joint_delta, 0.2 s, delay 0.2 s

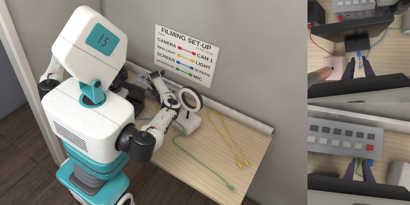R joints 72 -6 -88 44 -119 70 55, 617 27 831, 29 0 -96, -1 -100 0, 26. L joints 84 44 -98 128 -115 84 92, 391 155 913, 24 3 -97, 9 -100 0, 29. Torso joints 406. Base. Camera -405 -581 2049, 58 38 -72, 56 -82 2

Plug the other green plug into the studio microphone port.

R534529512574512550528500 B500500500
